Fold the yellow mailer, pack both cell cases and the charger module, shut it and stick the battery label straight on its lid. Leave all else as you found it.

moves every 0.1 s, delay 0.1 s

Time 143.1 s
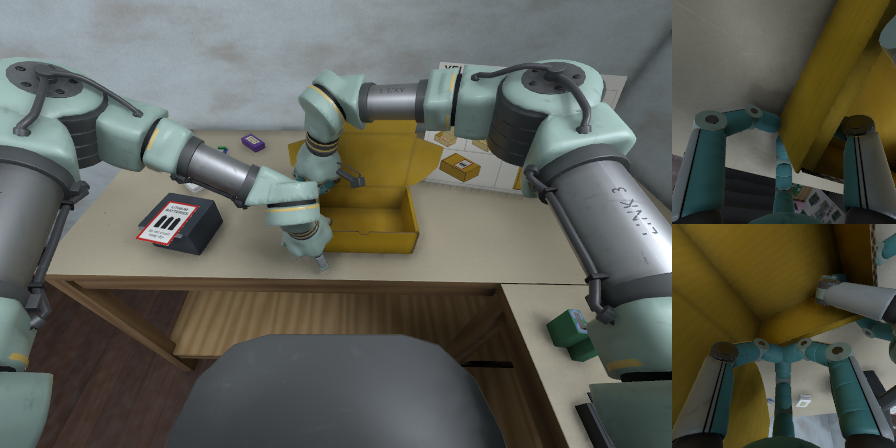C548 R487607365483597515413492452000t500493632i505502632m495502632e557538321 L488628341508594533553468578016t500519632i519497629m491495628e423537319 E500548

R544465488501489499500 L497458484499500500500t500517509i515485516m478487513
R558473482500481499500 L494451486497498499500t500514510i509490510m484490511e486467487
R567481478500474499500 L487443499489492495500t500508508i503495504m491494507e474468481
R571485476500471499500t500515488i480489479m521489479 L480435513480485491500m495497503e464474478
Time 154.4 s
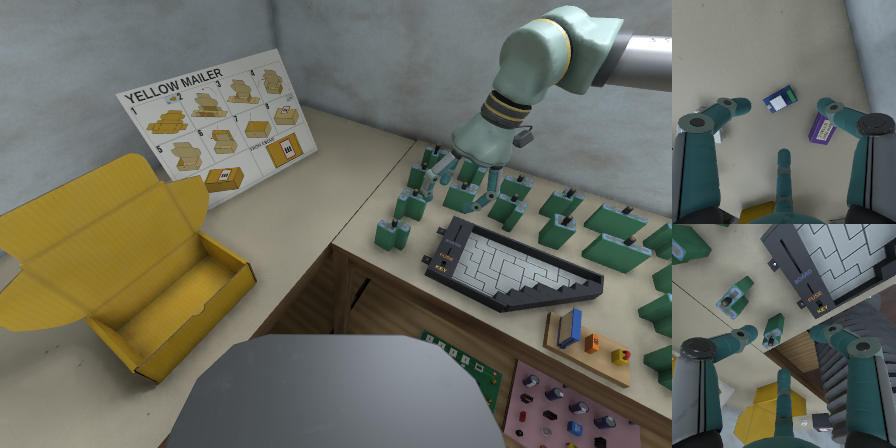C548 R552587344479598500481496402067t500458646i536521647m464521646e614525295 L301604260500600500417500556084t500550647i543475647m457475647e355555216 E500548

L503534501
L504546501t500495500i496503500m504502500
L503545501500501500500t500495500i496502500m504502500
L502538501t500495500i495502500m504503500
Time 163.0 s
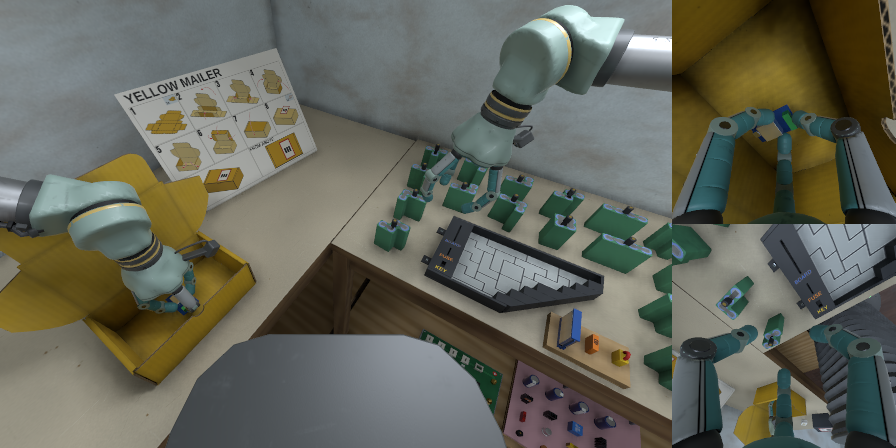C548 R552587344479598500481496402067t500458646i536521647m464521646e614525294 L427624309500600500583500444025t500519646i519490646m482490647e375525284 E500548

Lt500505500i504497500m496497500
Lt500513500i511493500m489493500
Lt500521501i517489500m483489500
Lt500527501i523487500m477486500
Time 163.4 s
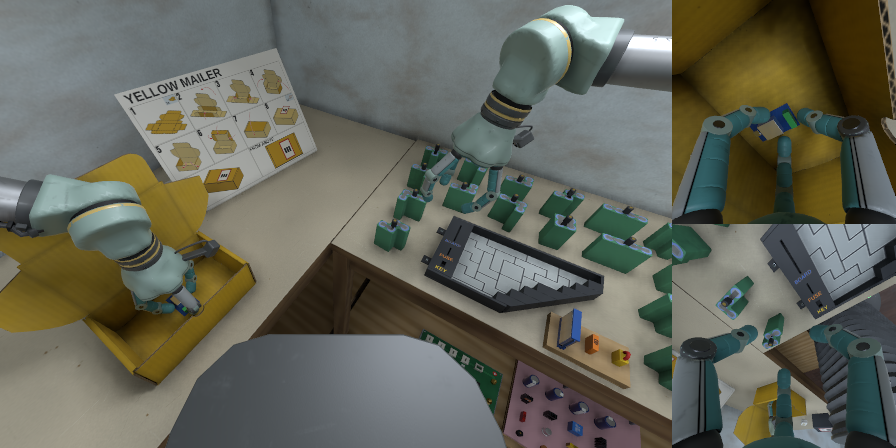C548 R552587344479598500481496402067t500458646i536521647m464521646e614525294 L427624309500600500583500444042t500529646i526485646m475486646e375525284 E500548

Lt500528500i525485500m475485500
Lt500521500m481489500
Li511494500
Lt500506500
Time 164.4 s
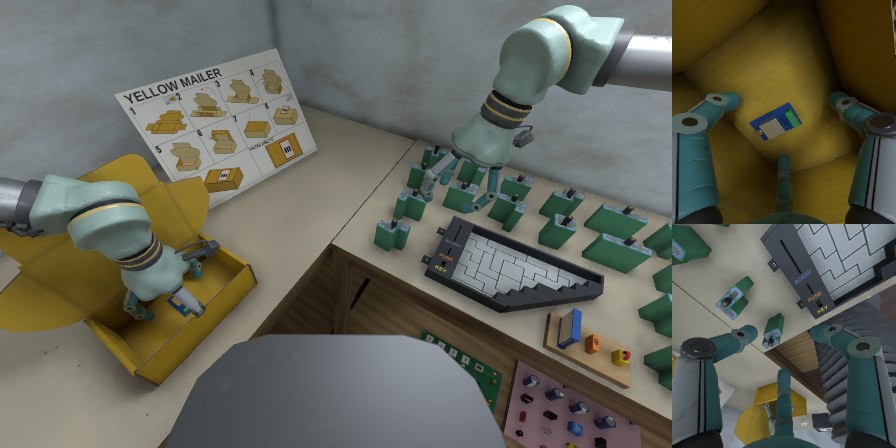C548 R552587344479598500481496402067t500458646i536521647m464521646e614525294 L427624309500600500583500444108t500563646i554469647m447469647e375525283 E500548

L501479499
L500460499t500499500
L500445499500499500500
L500437498500497500500
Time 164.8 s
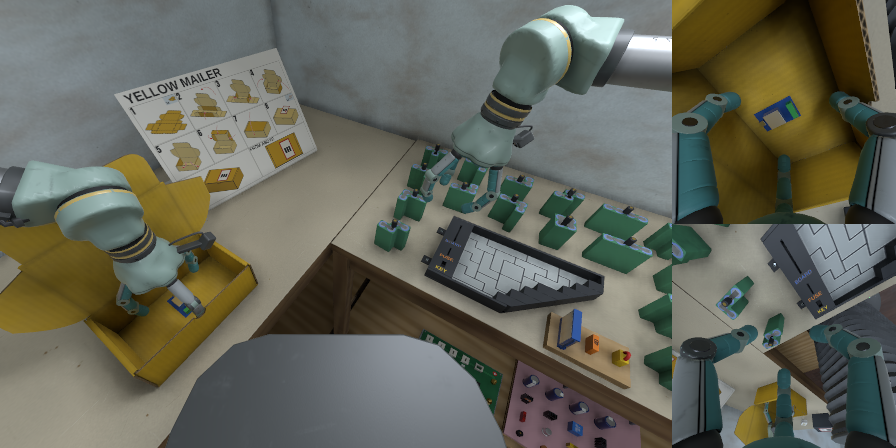C548 R552587344479598500481496402067t500458646i536521647m464521646e614525294 L427617309500600500583500444109t500563646i554469647m447469647e374521281 E500548

L499429495500493500500t500499501e498469468
L498423491500489500500e497470463
L495419484499486500500e496472457
L493417479499484500500e497473454
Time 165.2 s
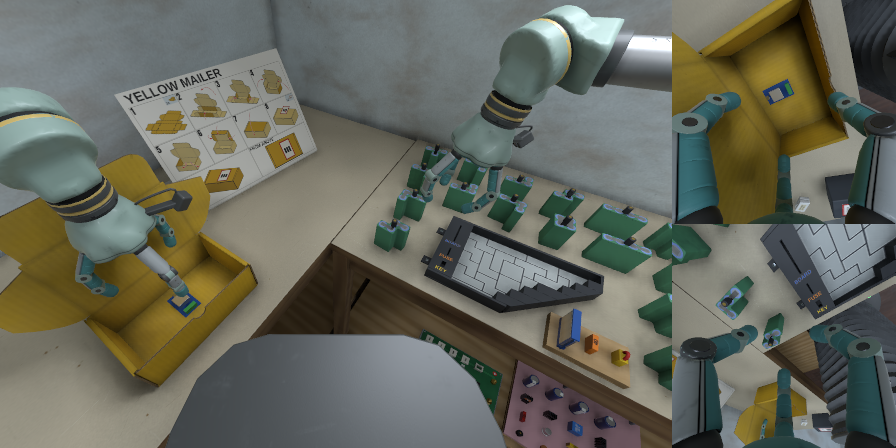C548 R552587344479598500481496402067t500458646i536521647m464521646e614525294 L426597308500600501586500450108t500562647i554469647m447469647e373511270 E500548

L492417475499484500500e498475453
L491417474500484500500
L490417475500483500500
L484421480499483501500
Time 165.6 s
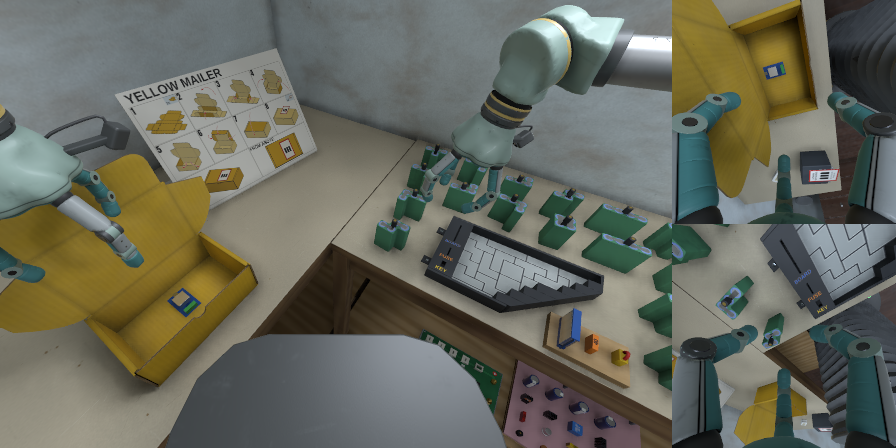C548 R552587344479598500481496402067t500458646i536521647m464521646e614525294 L424569301501600501594500466108t500562647i554469647m447469647e372503253 E500548

L468439498499482501500
L450460517499482500500
L436480534499482500500e499501501
L429493542500483500500e499504511
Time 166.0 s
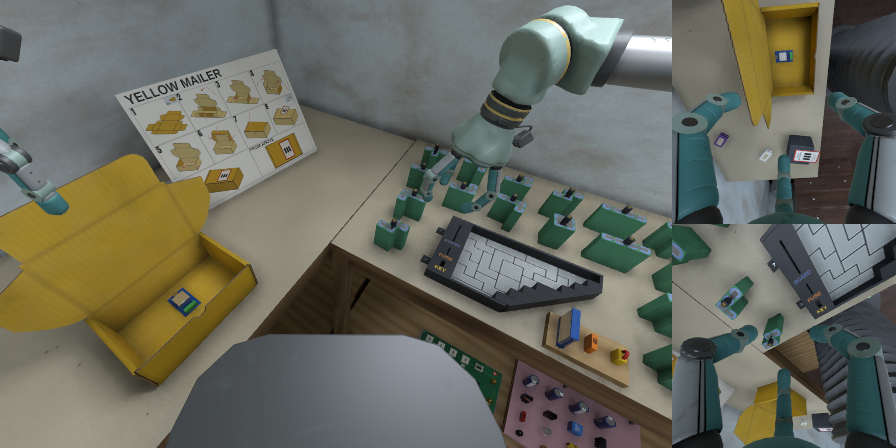C548 R552587344479598500481496402067t500458646i536521647m464521646e614525295 L412546301501600500599499488108t500562647i554469647m447469647e373497242 E500548

L425502543500483501500e499505517
L424509536500483502500e497508517
L426521516500483502500
L427534497500483502500
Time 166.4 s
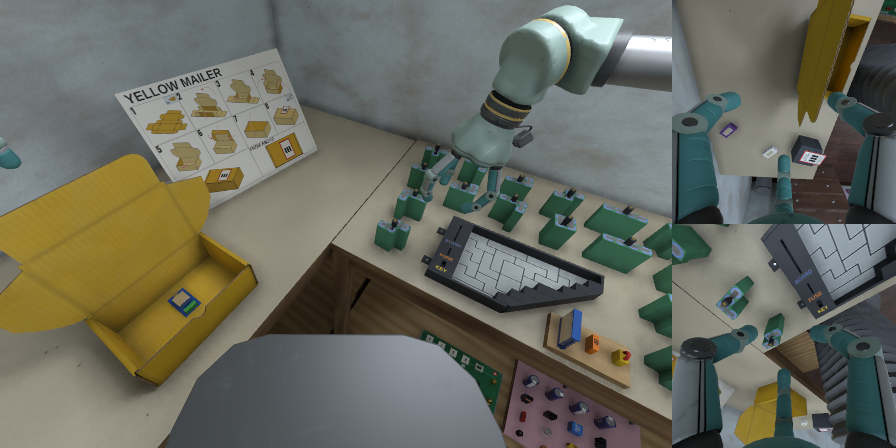C548 R552587344479598500481496402067t500458646i536521647m464521646e614525294 L391546313502600500600498506108t500562647i554469647m447469647e373498245 E500548

L429543482501484502500
L431547476501484501500
L433549474500484501500
L434549474499484501500e479544481
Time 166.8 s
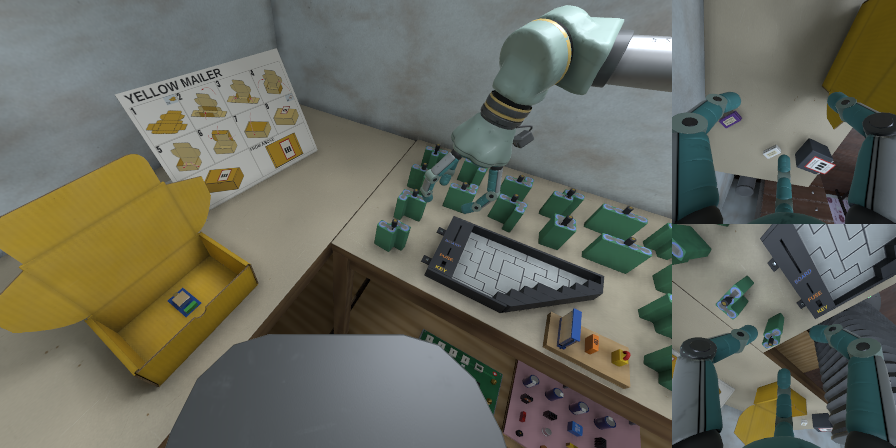C548 R552587344479598500481496402067t500458646i536521647m464521646e614525294 L364561309501600501596499527108t500562647i554469647m447469647e365509240 E500548

L434549474499484501500
L434549473500484501500
L433549473500484502500
L433548472500484502500
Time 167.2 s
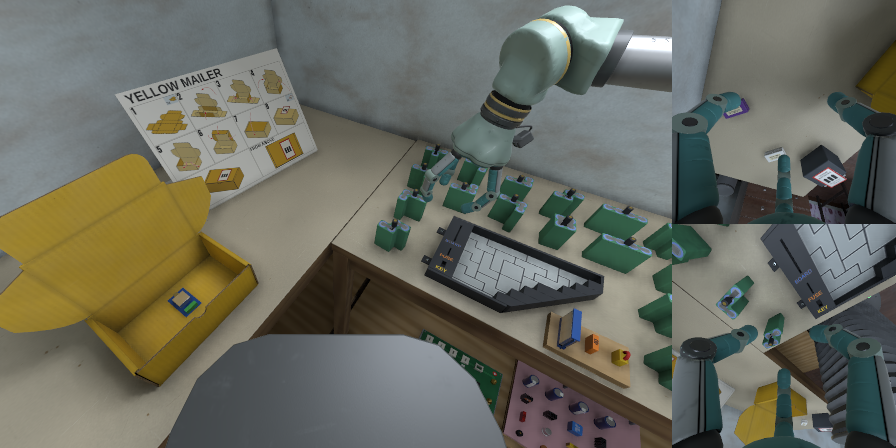C548 R552587344479598500481496402067t500458646i536521647m464521646e614525294 L342577301502600501590498544108t500562647i554469647m447469647e359523233 E500548

L434548472499484502500
L434548472499484501500
L434548473499484501500
L438544475500485501500
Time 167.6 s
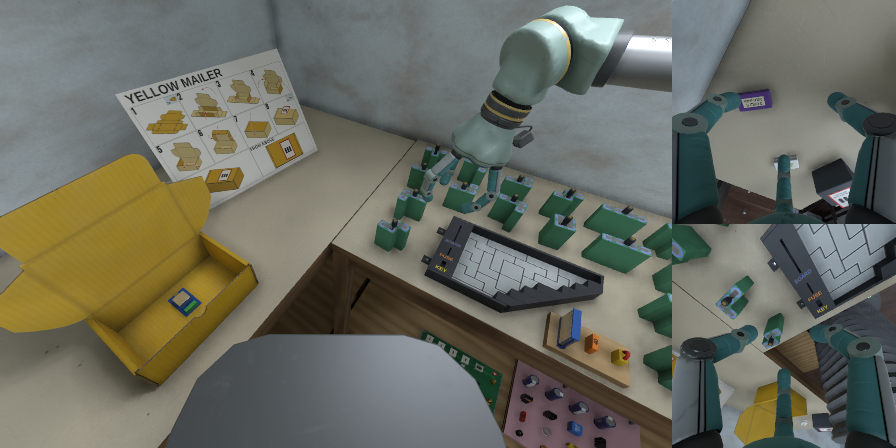C548 R552587344479598500481496402067t500458646i536521647m464521646e614525294 L320594293501600500580499560108t500562647i554469647m447469647e356533232 E500548

L457531481500489502500
hold
L494504495
hold
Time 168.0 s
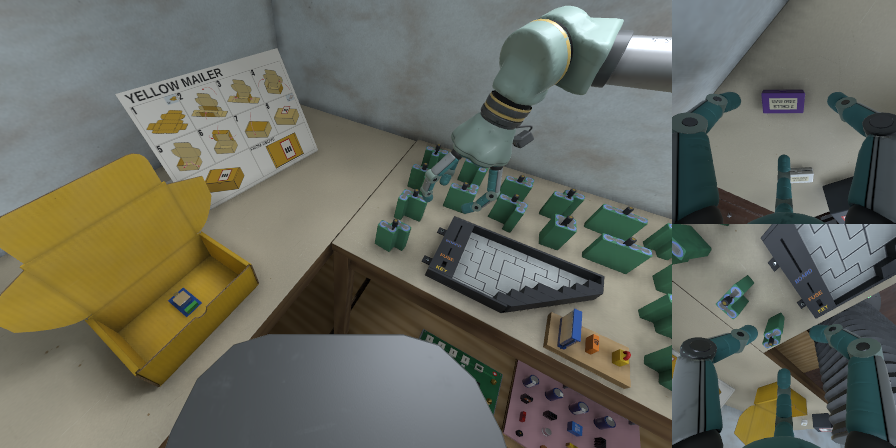C548 R552587344480598500481496402067t500458646i536521647m464521646e615525294 L306604288501600501572499569108t500562647i554469647m447469647e355542236 E500548

hold
hold
hold
hold
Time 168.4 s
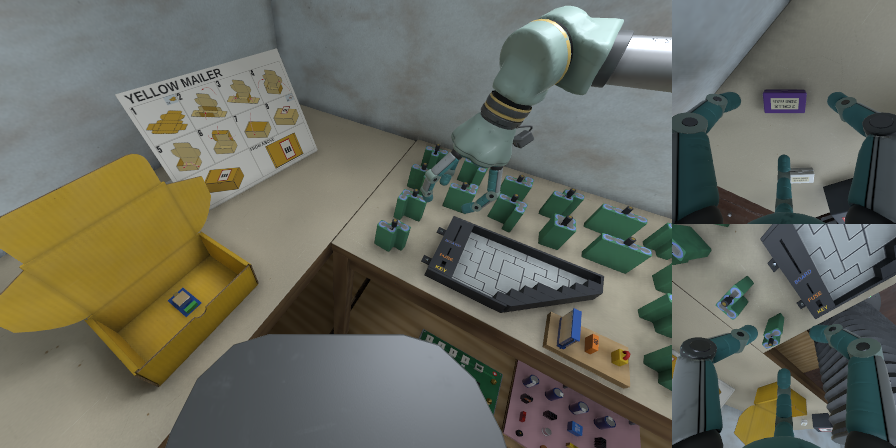C548 R552587344479598500481496402067t500458646i536521647m464521646e614525294 L306604288500600500572500569108t500562647i554469647m447469647e355542236 E500548

L502499497
hold
hold
hold
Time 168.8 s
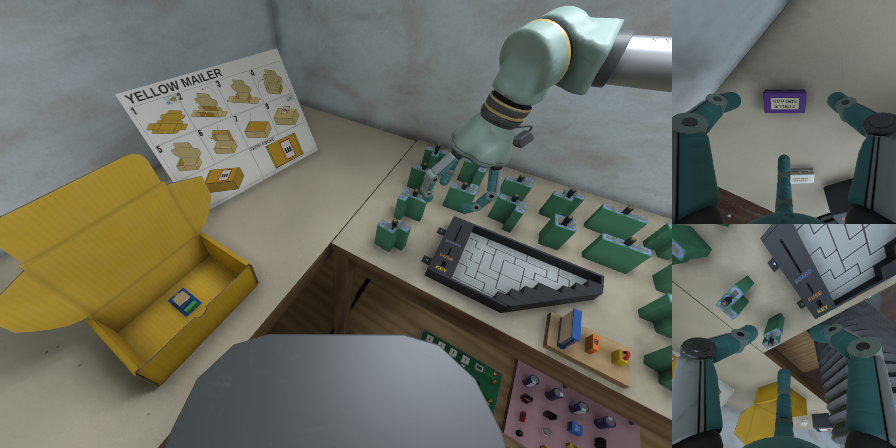C548 R552587344480598500481496402067t500458646i536521647m464521646e615525294 L306604287500600500572500569108t500562647i554469647m447469647e355542236 E500548

L502501499i499500500
L501517500t500495500i496502500m504502500
L501534500
L501545500i496502500m504502500
L502545500t500498500i496502500m504502500
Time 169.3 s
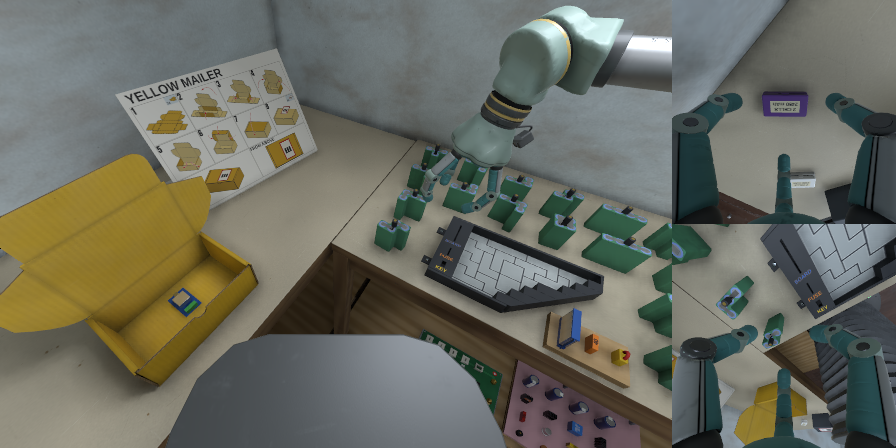C548 R552587344479598500481496402067t500458646i536521647m464521646e614525294 L306609288500600500572500569102t500559647i551471647m449470647e354544237 E500548

L502538499500500500500i496502500m504502500
L502530499t500498500i496502500m504502500
L501518498t500497500i496503500m504503500
Lt500497500i496503500m504503500
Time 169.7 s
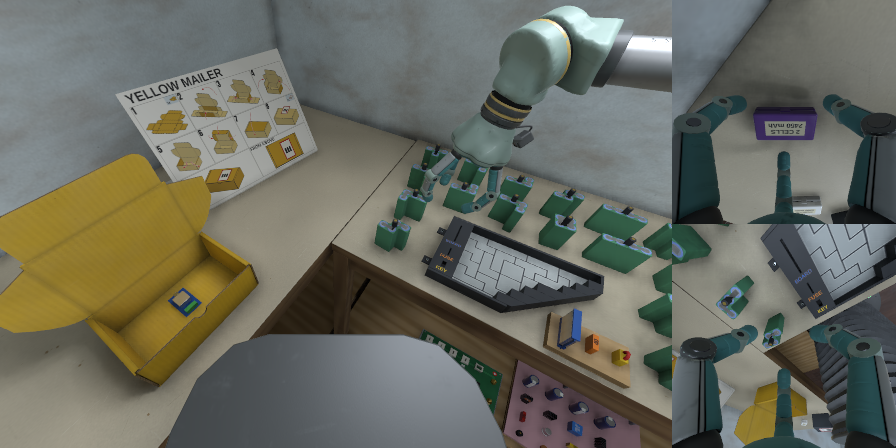C548 R552587344480598500481496402067t500458646i536521647m464521646e615525294 L306623288500600500572500569094t500557647i547473647m453473647e354550238 E500548

Lt500497500i496503500m504503500
Lt500497500i496502500m504502500
Lt500497500i496502500m504502500
Lt500496500i496502500m504502500
